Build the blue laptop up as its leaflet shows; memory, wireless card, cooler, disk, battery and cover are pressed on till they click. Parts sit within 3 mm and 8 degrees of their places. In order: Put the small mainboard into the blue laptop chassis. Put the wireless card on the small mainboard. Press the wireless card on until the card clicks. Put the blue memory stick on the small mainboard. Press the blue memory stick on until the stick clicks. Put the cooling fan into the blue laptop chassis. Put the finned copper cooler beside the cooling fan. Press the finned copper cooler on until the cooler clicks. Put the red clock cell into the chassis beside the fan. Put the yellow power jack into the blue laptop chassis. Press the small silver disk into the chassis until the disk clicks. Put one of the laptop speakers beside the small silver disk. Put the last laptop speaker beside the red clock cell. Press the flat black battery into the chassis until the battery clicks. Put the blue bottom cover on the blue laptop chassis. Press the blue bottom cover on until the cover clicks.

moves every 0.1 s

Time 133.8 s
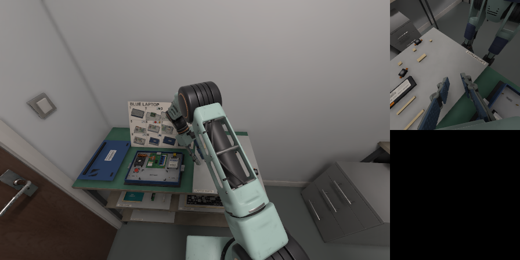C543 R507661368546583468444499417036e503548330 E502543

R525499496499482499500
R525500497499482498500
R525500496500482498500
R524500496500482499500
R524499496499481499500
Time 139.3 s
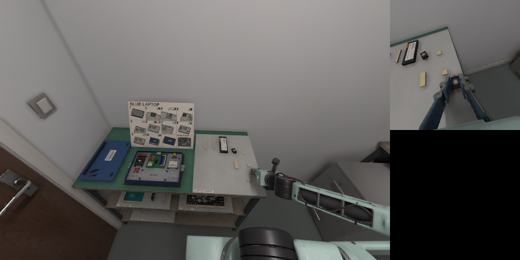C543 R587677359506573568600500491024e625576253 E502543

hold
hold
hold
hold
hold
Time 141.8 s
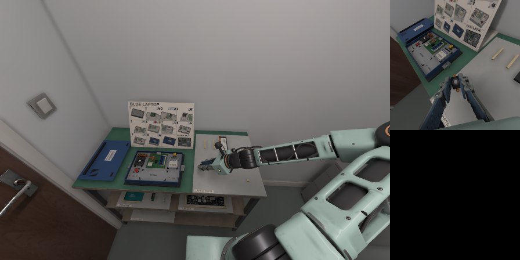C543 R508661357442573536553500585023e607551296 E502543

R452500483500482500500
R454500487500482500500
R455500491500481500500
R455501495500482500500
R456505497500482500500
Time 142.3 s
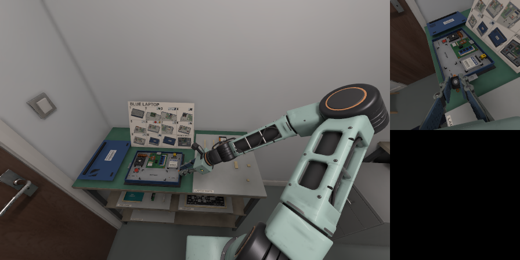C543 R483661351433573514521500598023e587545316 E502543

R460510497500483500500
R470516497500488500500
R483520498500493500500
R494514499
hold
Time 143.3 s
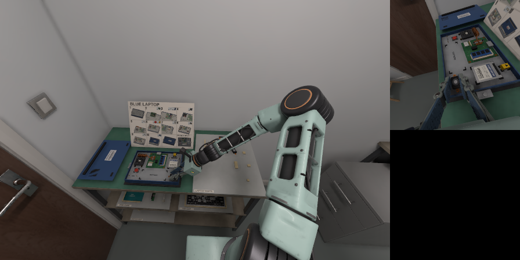C543 R472672351431573503504499600023e573553330 E502543

R500507500
R500506500
R500506500
R500504500
hold
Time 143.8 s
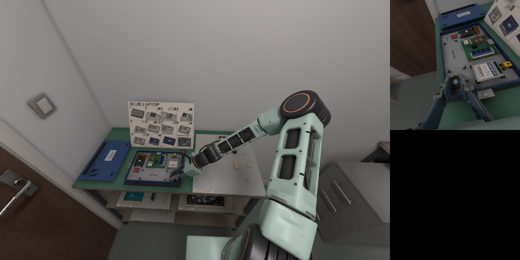C543 R471674351431572504504499600023e574557331 E502543

hold
R500501500500500500510
R500500500500500500508
R500499500
hold
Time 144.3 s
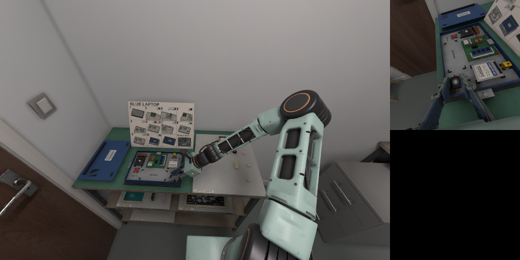C543 R472674351431572504504499600031e575557331 E502543

hold
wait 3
R500493500
R502485501500501500500
R511477505500505500500
R523472511500509501500
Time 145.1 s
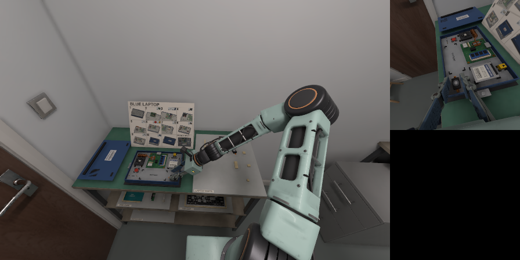C543 R474668351431572506507499600031e576551327 E502543

R536477517500513501500
R544487522500516501505
R547496523500518501500
R548500523500519501500
R548500523500519501500
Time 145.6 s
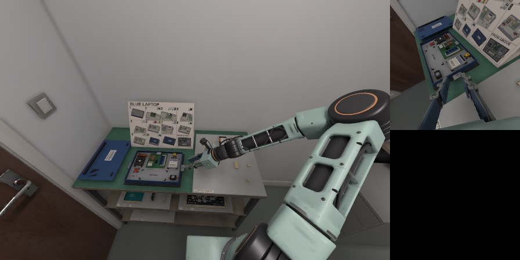C543 R496661363435571526537499593036e593548312 E502543

R548500524500518501500
R547500523500518500500
R549501524500519500500
R548500523501519500500
R548500523501518500500
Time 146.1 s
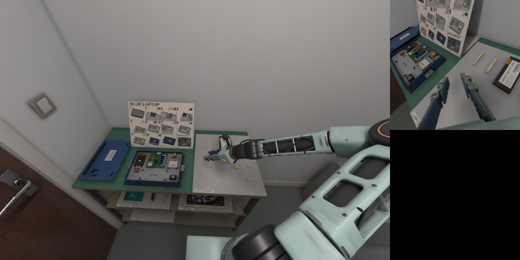C543 R523661375447571547566500575036e608554297 E502543

R548500523501518500500
R548501523500519500500
R548501523500519501500
R548501523501518500500
R547505522501518500500
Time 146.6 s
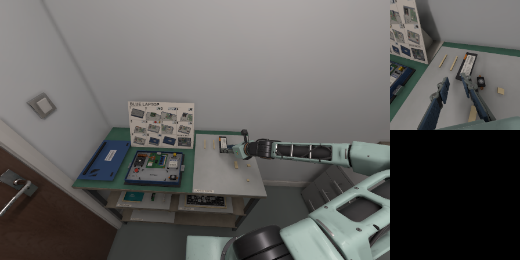C543 R547661387464570561586501551036e616561287 E502543

R544510521501517500500
R533517516501513500500
R517520508501507500500
R507514503
R502505501500501499500
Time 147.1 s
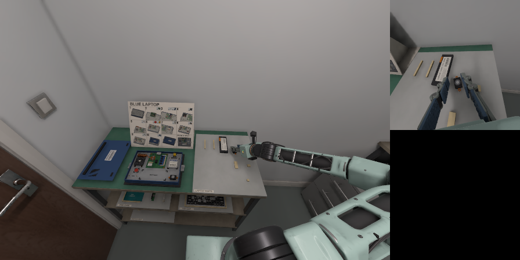C543 R564669395478569569595501530036e620575284 E502543

hold
R499500499
R500502500
R499510504501500500500
R497517507
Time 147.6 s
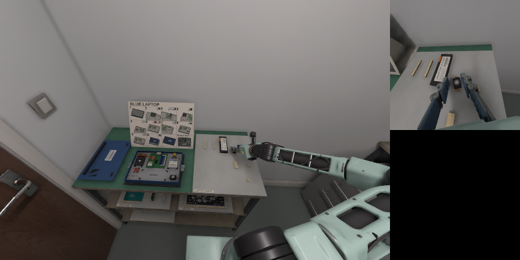C543 R564671396479569569596500530036e621577285 E502543

R498517507
R499512505
R499506503
hold
hold
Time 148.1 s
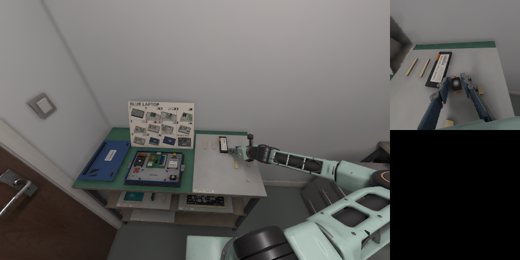C543 R564676398479569569596499530036e620584287 E502543

R500500499500500500479
R500500500
hold
hold
hold
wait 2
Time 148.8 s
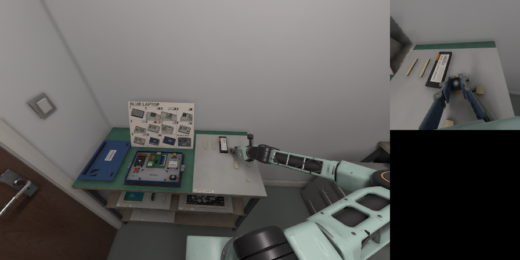C543 R564676398479569569596499530024e620584287 E502543

hold
hold
hold
hold
hold
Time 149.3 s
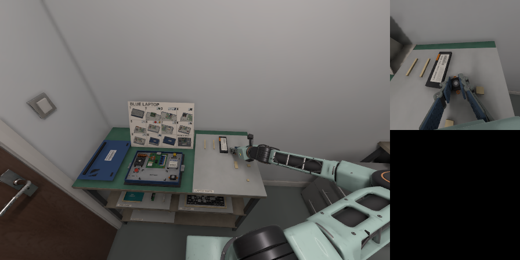C543 R564676398479569569596499530023e620584287 E502543

R500492500
R498483499
R490472497500498500500
R479466494500495500500e494467501
R464471489500491500500
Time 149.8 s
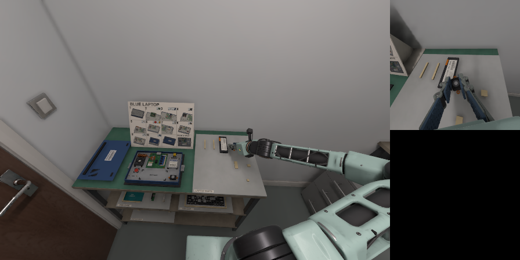C543 R557664396476569568594499534023e619573287 E502543

R453483486500489500500
R447492485500488500500
R446497485500487500500
R445499484500486501500
R446500484500487501500e491504521
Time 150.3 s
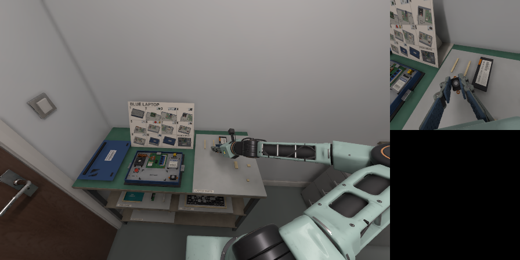C543 R531660389462569562585499553023e615568294 E502543

R445501484500487500500e489505524
R445501484499487500500e487503526
R447500484499487500500e484501527
R446499483500487501500e481501528
R446500484500487500500e478501530
